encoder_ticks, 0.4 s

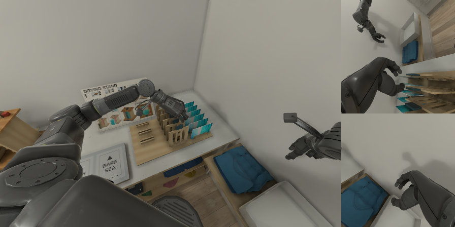R joints 110 66 -113 128 -123 86 -82, 417 -311 265, 0 0 -100, 83 -56 0, 34, tips 15 22 125, 23 71 125, 6 71 126, -10 40 66, -21 39 60. L joints 52 55 -51 110 99 -60 -68, 438 144 240, 39 -20 -90, 22 97 -12, 28, tips 15 -26 124, 24 -69 126, 6 -68 125, -10 -40 66, -21 -40 59. Torso joints 397. Base. Head 23 46. Camera 65 31 671, 64 27 -72, 39 -92 0
3298,2800,768,3504,644,3022,1117,34,15,22,125,23,71,125,6,71,126,-10,40,66,-21,39,60,2643,2673,1472,3302,3174,1365,1275,28,15,-26,124,24,-69,126,6,-68,125,-10,-40,66,-21,-40,59,397,0,0,2048,2310,2569

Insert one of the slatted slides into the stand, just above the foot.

3298,2800,768,3504,644,3022,1117,34,15,22,125,23,71,125,6,72,126,-10,40,65,-21,39,60,2656,2640,1478,3256,3252,1251,1059,29,15,-25,124,23,-70,126,6,-69,125,-10,-40,66,-21,-40,60,397,0,0,2048,2310,2569
